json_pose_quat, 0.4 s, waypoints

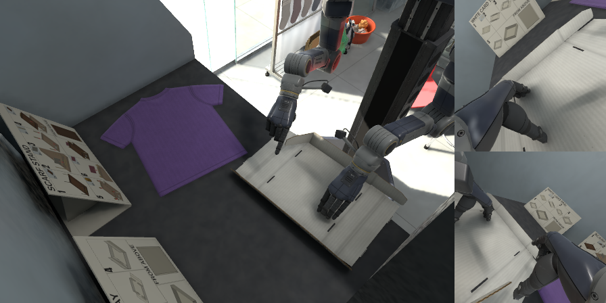R 445 -60 865, 23 12 -97, 85 46 26, 71, tips 15 -13 123, 16 104 124, 6 44 75, -10 40 66, -21 39 59. L 434 162 775, 2 0 -100, -100 -5 -2, 94, tips 18 7 125, 21 -103 125, 3 -101 125, -13 -105 121, -28 -104 103. Base. Camera 970 356 1738, -34 -47 -82, -77 64 -4
{"right": {"position": [0.445, -0.060, 0.865], "rotation": [0.068, 0.509, 0.851, 0.110], "gripper": 0.071, "thumb": [0.015, -0.013, 0.123], "index": [0.016, 0.104, 0.124], "middle": [0.006, 0.044, 0.075], "ring": [-0.010, 0.040, 0.066], "little": [-0.021, 0.039, 0.059]}, "left": {"position": [0.434, 0.162, 0.775], "rotation": [0.006, -0.723, 0.691, -0.009], "gripper": 0.094, "thumb": [0.018, 0.007, 0.125], "index": [0.021, -0.103, 0.125], "middle": [0.003, -0.101, 0.125], "ring": [-0.013, -0.105, 0.121], "little": [-0.028, -0.104, 0.103]}, "base": [0.000, 0.000, 0.000]}

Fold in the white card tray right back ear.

{"right": {"position": [0.501, -0.085, 0.858], "rotation": [0.017, 0.503, 0.864, 0.026], "thumb": [0.015, -0.012, 0.123], "index": [0.016, 0.105, 0.124]}, "left": {"position": [0.430, 0.162, 0.761], "rotation": [-0.003, -0.719, 0.695, -0.001], "gripper": 0.096, "thumb": [0.015, 0.009, 0.124], "middle": [0.004, -0.104, 0.126], "ring": [-0.013, -0.106, 0.121], "little": [-0.028, -0.104, 0.102]}}
